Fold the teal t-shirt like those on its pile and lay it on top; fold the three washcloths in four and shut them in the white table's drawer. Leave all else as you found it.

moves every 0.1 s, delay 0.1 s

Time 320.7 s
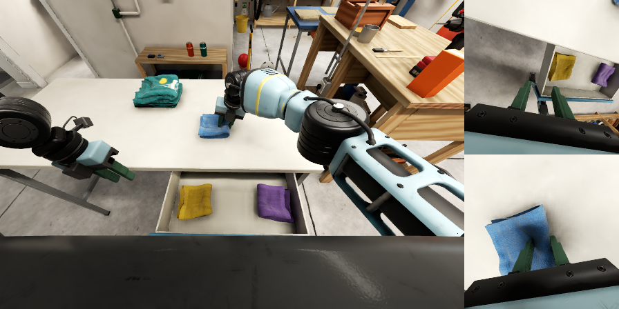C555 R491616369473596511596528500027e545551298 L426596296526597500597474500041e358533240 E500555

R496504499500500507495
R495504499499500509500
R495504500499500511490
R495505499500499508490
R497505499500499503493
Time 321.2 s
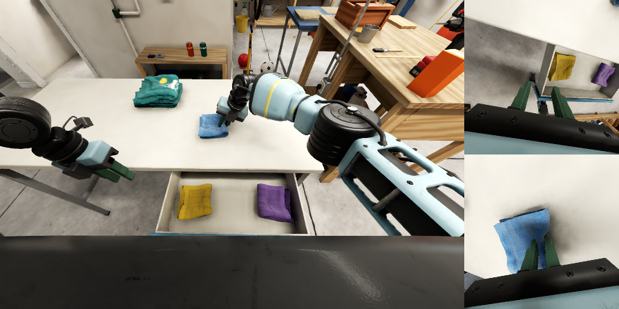C555 R489616369458590510590543500014e552553299 L426596296526597500597474500041e358533240 E500555

hold
R498506499500500500495
R499506499500500500495
R499506500500500500495
hold
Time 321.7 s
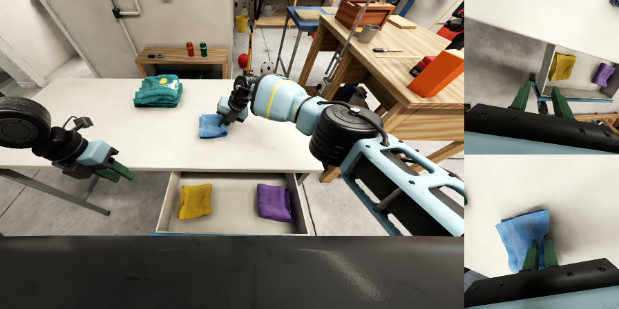C555 R489616369456589511590544501010e554554299 L426596296526597500597474500041e358533240 E500555

hold
hold
R497499499
R495491498
R493480497500500501500
R493471496
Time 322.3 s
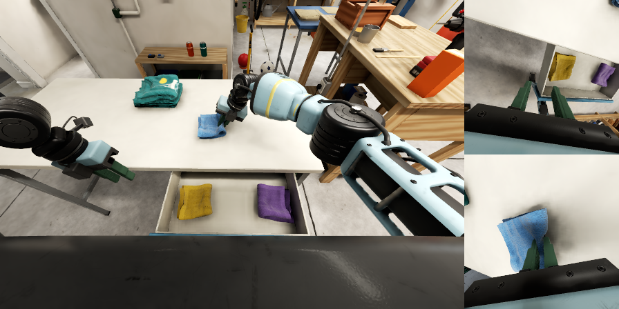C555 R488614368456589510590544501009e554553299 L426596296526597500597474500041e358533240 E500555

R495467494499500501500
R495467491499500501500e513479504
R496468489499500502500
R497470486
R498473481499499501500
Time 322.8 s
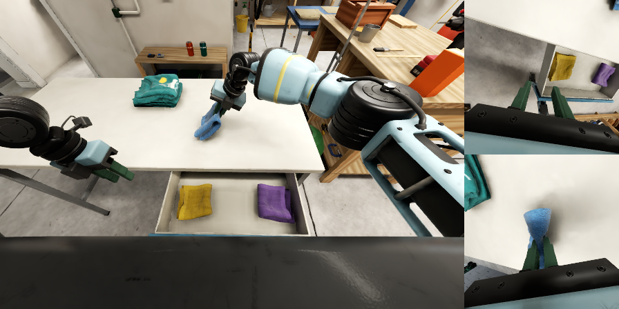C555 R485597364454588510589546500009e561542301 L426596295526597500597474500041e358533240 E500555

R499479475499499501500
R501486471499499502500
R502492468499499502500
R503495467499499502500
R502496466499500502500
